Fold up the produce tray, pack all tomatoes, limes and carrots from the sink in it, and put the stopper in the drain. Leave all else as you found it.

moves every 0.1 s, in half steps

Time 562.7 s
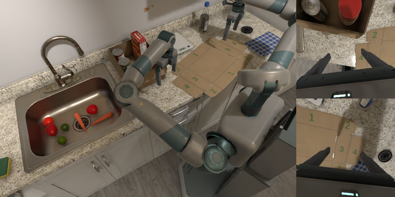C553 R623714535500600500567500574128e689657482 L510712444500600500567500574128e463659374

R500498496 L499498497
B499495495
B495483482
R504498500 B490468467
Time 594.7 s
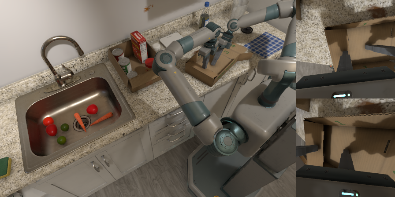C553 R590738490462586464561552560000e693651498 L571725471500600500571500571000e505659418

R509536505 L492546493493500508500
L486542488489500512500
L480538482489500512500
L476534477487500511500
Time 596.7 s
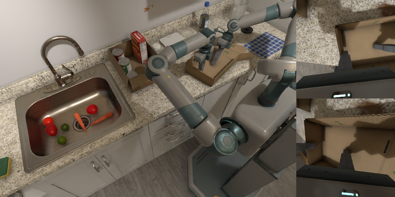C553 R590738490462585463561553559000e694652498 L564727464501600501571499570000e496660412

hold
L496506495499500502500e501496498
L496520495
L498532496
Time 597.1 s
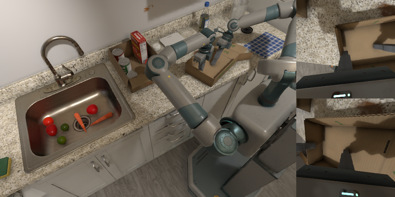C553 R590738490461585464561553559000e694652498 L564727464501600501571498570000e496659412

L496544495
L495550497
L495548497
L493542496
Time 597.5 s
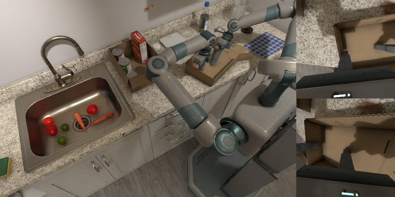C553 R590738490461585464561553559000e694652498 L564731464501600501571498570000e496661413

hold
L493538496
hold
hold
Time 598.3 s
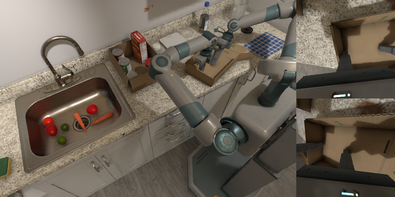C553 R590738490461585463561553559000e694653498 L564735464494600494571509570000e500663416

L493462496499500502500
L493446496510500490500
L493444496515500486500
L492456493511500488500
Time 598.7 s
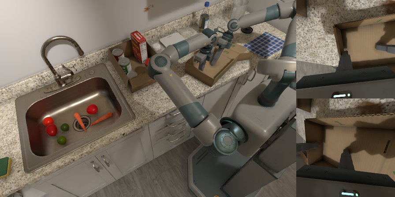C553 R590738490461584463561553559000e694653498 L564729464498600498571502570000e499660414

hold
L497486498
hold
hold
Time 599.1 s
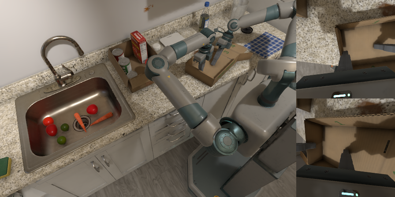C553 R590738490461585463561553559000e694653498 L564727464501600501571499570000e496660412

hold
L497506498
L495518497e498500499
L495532497e496510502
L495542497
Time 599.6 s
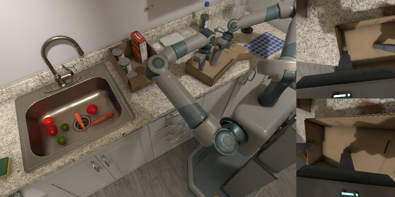C553 R590738490461585463561553559000e694652498 L564727464501600501571499570000e496659412

L495550497
L495548497
L496540495
hold
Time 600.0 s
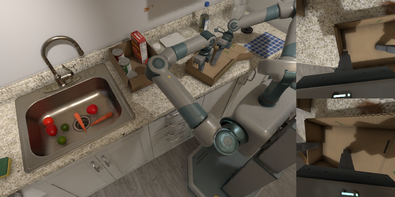C553 R590738490461585464561553559000e694652498 L564731464500600501571499571000e496661413

hold
hold
R507534504 L500520500
R505530503 L508504507501500498500
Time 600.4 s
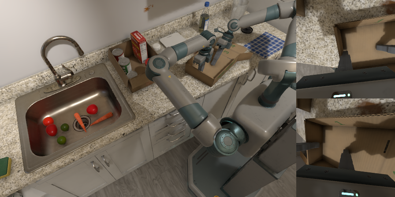C553 R590738490461585464561553559000e694652498 L564731464499600500571501571000e497661413

R504508500 L524498523507500492500
R503480502507498492500 L541494541515500486500
R507444520511498488500 L562498560523500476500
R513410542517498482500 L567490565530500471500
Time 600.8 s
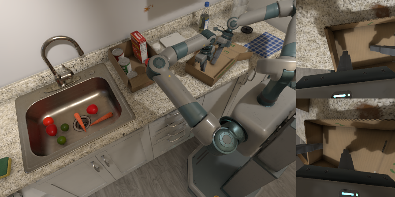C553 R591735493465587466563549561000e693650497 L570731472507599507571490570000e498663415

R519386564524498477500 L558498551535500467500
R521388581526498474500 L543510538536500465500
R515408603525500475500 L530520528537500463500e442562472
R507432621521500480500e445474503 L526526526536500465500e442570469
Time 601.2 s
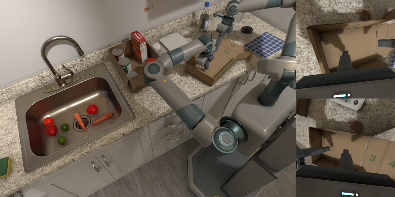C553 R594718506477595478567532567000e688637491 L578733478526593525566464566000e492671413

R496460633e440504526 L521534519527500472500
R487480640e433524540 L515542511518500480500
R480494640504500498500e429544552 L510548503
R477502639e422548552 L503548499505500496500
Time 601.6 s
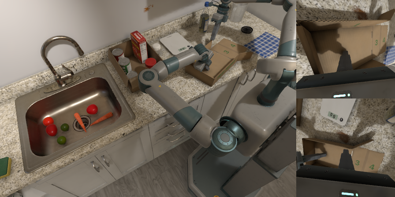C553 R592714526481596481569527568000e678639496 L580738481535587535562451561000e486680410

R476522629e420554551 L500536496
R481546615 L500536496
R496576585
R520594550
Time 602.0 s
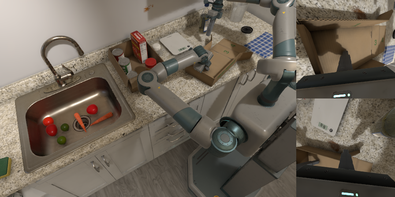C553 R589721546482597481569526568000e667647503 L580739481537585537561448560000e485681409

R561576518
R595544494
R610516464
R605504433
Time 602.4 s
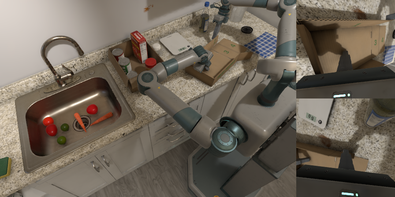C553 R604729544481597482569526568000e679652503 L580739481537585537561448560000e484682409

R578502402
R545500383
R504502376
R465504379
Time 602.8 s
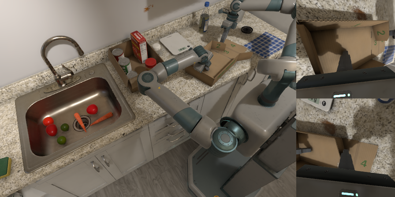C553 R611729529481597483569526568000e696652497 L580739481537585537561448560000e484682409

R428510400
R401512423
R396512453
R411508475
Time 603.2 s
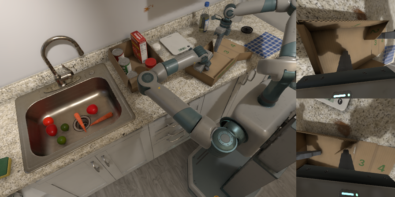C553 R596731515482597483569525568000e687647498 L580739481537585537561448560000e484682409

R462502478
R517498470
R574492455
R608484446
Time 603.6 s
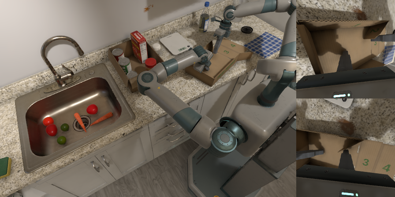C553 R599731510482597482569526568000e687646497 L580739481537585537561448560000e484682409

R620462451
R621440461
R621422469e619554452
R621420469
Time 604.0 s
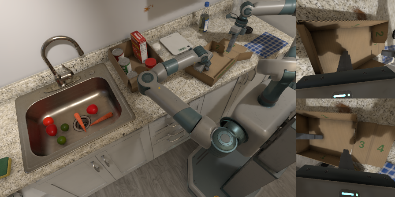C553 R618721503480597483569526568000e709652489 L580739481537585537561448560000e484682409

R624436455
R627458441
R625484428
R616508425
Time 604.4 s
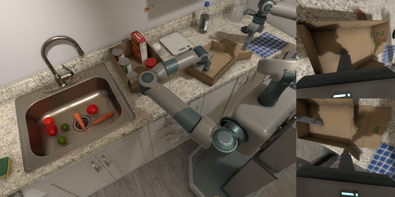C553 R638715494480596483569526568000e727671482 L580739481537585537561448560000e484682409

R587552444
R555592471
R527590525e492632509
R510564572e497528501
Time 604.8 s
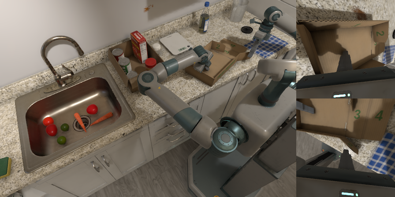C553 R647727491480596482568527568000e730704484 L580739481537585537561448560000e484682409

R487528601498500496500
R464510604
R433502593e463286509
R403500574
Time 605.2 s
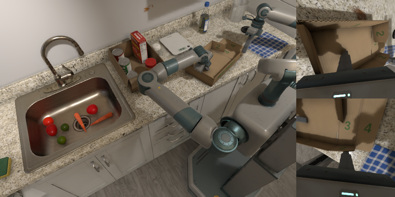C553 R641729506482596480569527568000e729684483 L580739481537585537561448560000e484682409

R379500539
R365502499
R374508454
R396512416
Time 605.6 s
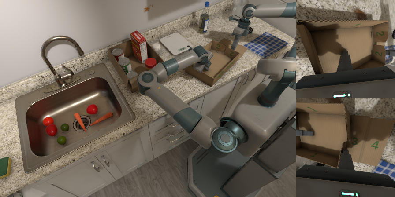C553 R621730506483597481569525568000e713657488 L580739481537585537561448560000e484682409

R428512395
R462508393
R484504415
R496500447
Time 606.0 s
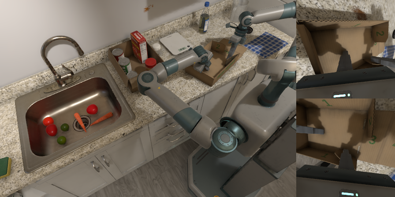C553 R615731492482597482569525568000e709650488 L580739481537585537561448560000e484682409

hold
R500500491
hold
R501500498500500500500
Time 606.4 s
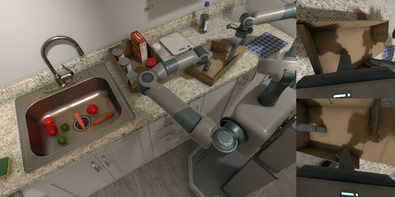C553 R615731489482597482569526568000e709651488 L580739481537585537561448560000e484682409

hold
hold
R493488524 L500536496
R488476550 L499538497
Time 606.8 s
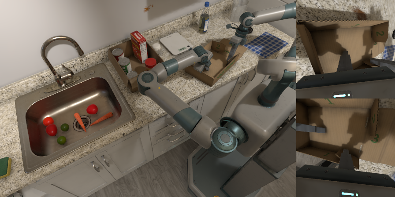C553 R614731491481597482569526568000e709651488 L580739481537585537561448560000e484682409

R484456581
R485440600
R502426607501500498500
R521420606504500498500
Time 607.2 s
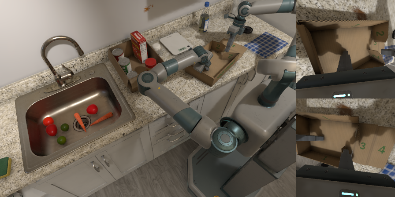C553 R613721506482597482569526568000e705647489 L580739481537585537561448560000e484682409

R549442604508500493500
R573474606512500491500
R591506607515500486500e517524503
R597524608516500484500
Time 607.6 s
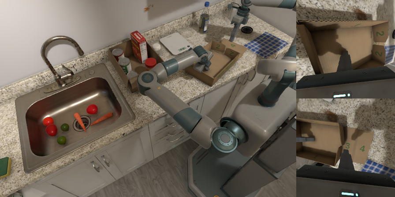C553 R625717523487598487570519569000e706648488 L580739481537585537561448560000e484682409

R600534607517500482500
R601540605517500482500
R595554600517500482500
R585570589516500484500
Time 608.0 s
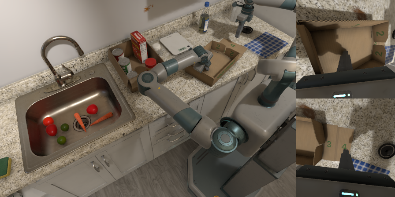C553 R640723539495600496571506570000e709653489 L580739481537585537561448560000e484682409

R560590564511500488500
R537600537
R516588516505500496500
R505566503
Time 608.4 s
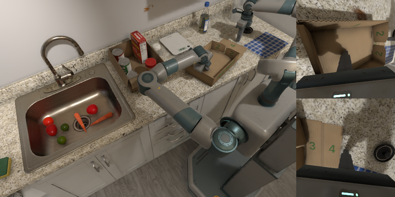C553 R647738546500600499571501570000e710659491 L580739481537585537561448560000e484682409

R494536494
R487518486
R480508482
R476508477
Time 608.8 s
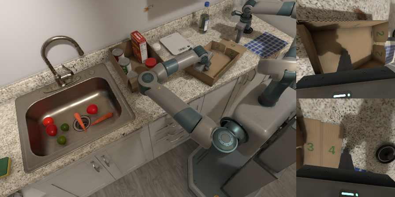C553 R646740545501600501571499570000e710659492 L580739481537585537561448560000e484682409

R478502478
R484496484
R490486490
R490474490
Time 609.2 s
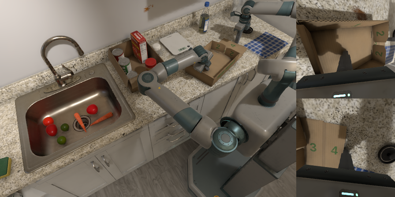C553 R644740543501600501571499570000e709658492 L580739481537585537561448560000e484682409

R490464490492500509500
R488458489484500516500
R486458488475500525500
R482458483468500532500
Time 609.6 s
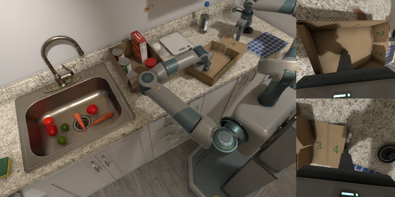C553 R643733542493599493571510570000e710658491 L580739481537585537561448560000e484682409

R476464477464500535500
R468472471463500537500
R462480462462502538500
R454486456465502538500
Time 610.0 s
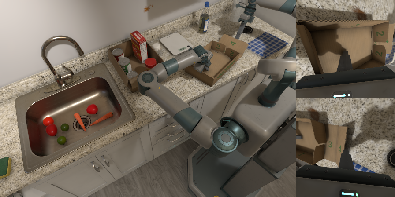C553 R639728538474593474566537565000e712663492 L580739481537585537561448560000e484682409

R448486450
R445476446490500513500
R441462441506500494500
R439452438517500482500
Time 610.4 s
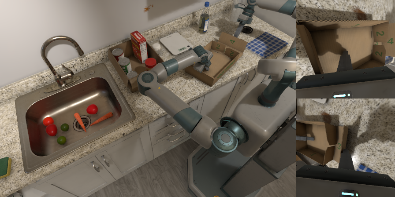C553 R632726532468589468563545563000e713664492 L580739481537585537561448560000e484682409

R434446433527500472500
R433444432532500468500
R428446427532500468500
R425450425531500469500
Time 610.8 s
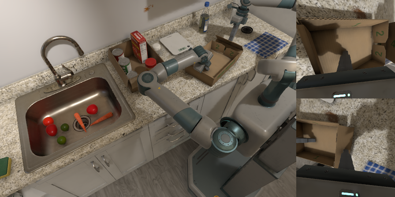C553 R620716520486598486570520569000e705648489 L580739481537585537561448560000e484682409

R424460423528500470500e405386476
R425472425526500474500e399396475
R431488431517500482500
R441504441
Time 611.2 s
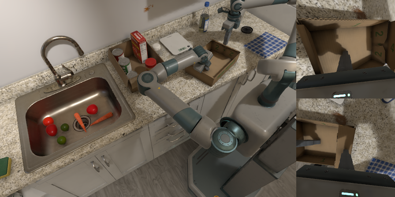C553 R609712509499600499571501570000e690630485 L580739481537585537561448560000e484682409

R463514460
R480522479
R492530491
R496536495
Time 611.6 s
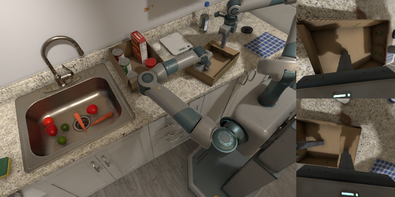C553 R604715504500600500571500570000e685627485 L580739481537585537561448560000e484682409

R497540498
R498540499
R498538499
R500536500
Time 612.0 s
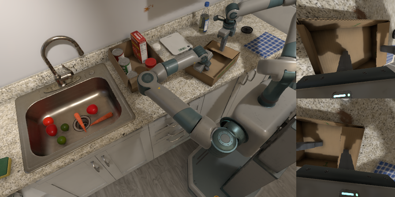C553 R604721504500600500571500570000e684629487 L580739481537585537561448560000e484682409

R502528501
hold
hold
hold
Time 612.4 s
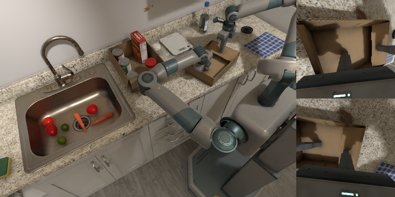C553 R604723504500600500571500570000e683630488 L580739481537585537561448560000e484682409

hold
hold
R498518499 L498540495
R500534500501500498500 L495542493
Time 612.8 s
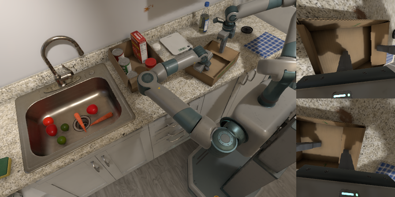C553 R604724504500600500571500570000e683630488 L580739481537585537561447560000e484682409

R502546504505500496500 L493542492
R508546507508498491500e480514519 L493542489
R514542512510498490500e483522522
R519538520511500488500e485520522
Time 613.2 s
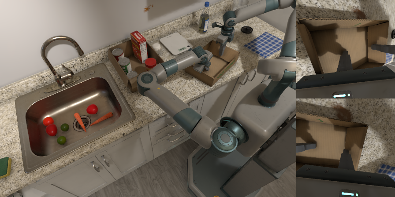C553 R606731505504600504571494570000e681632490 L580738481538584538560446559000e484683408

R523532524511500488500e487514515
R526526526510500490500
R528520527507500492500
R532518529502500497500
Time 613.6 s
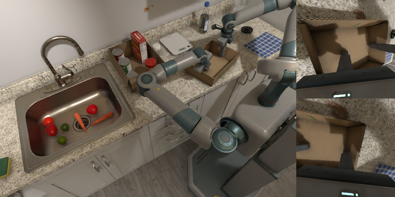C553 R608734508508599509570488570000e680633492 L580738481538584539560445559000e483683408

R528526527492502507500
R525530525485502514500
R523520524495502504500
R523508524511500488500
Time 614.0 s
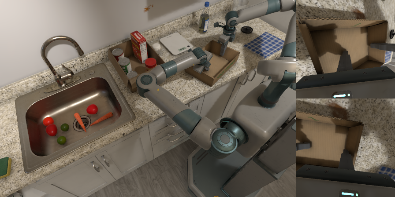C553 R608734508501600501571499571000e687638493 L580738481539583540559444558000e483684408

R521490523513500485500
R521472523507500492500
R522458522496502502500
R516452516492502509500
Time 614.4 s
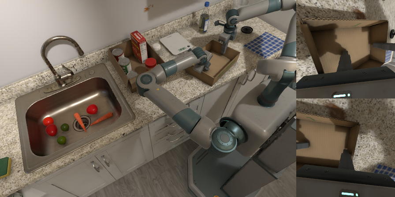C553 R610732510503600502571496570000e687637491 L580738481539583539559445558000e483683408

R511456509494500506500 L493542489
hold
hold
hold
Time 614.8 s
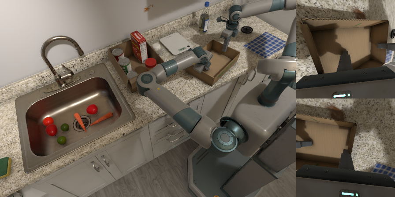C553 R611727511499600498571502570000e691638491 L580738481539584538560446559000e483683408

hold
hold
R500504504
R500518504
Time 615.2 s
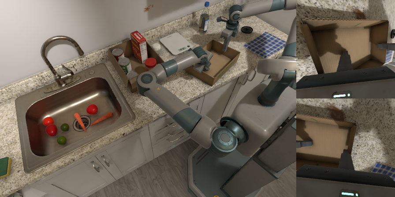C553 R611727511499600499571501570000e691638491 L580738481538584539560446559000e483683408

R500530504
R502542505
R502544504
R502544504
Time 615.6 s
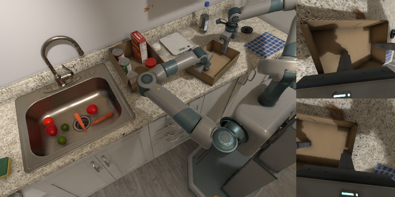C553 R611730511499600500571500570000e690639492 L580738481539584539560445559000e483683408

R502542504
hold
R504538505
hold
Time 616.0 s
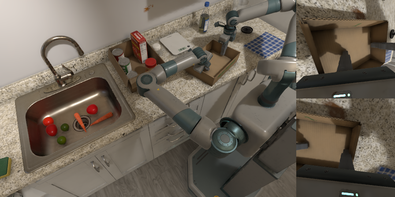C553 R610735510501600500571499570000e688639493 L580738481539583539559445558000e483684408

hold
hold
R509504505510500490500
R509496508517500482500 L487542486
